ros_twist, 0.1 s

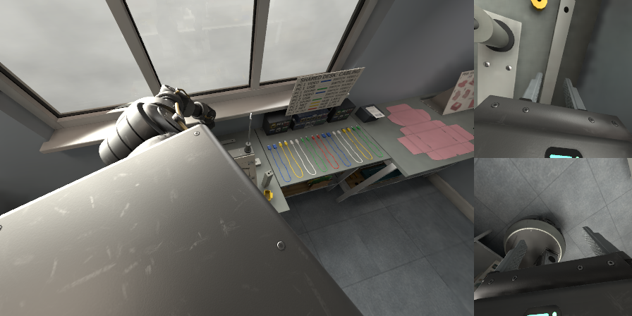R 59 -401 654, 0 0 -100, -71 -71 1, 110. L 275 717 800, -17 28 -95, 34 92 21, 42. Base. Head 55 57. Camera 90 58 1610, 32 45 -83, 82 -58 0

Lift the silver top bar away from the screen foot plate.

right_twist: {linear: {x: 0.000, y: 0.000, z: 0.000}, angular: {x: 0.00, y: 0.00, z: 0.00}}
right_gripper: {position: 0.110}
left_twist: {linear: {x: 0.095, y: -0.020, z: -0.048}, angular: {x: 0.00, y: 0.00, z: 0.00}}
left_gripper: {position: 0.042}
cmd_vel: {linear: {x: 0.000, y: 0.000}, angular: {z: 0.00}}
head: {pan: 0.00, tilt: 0.00}
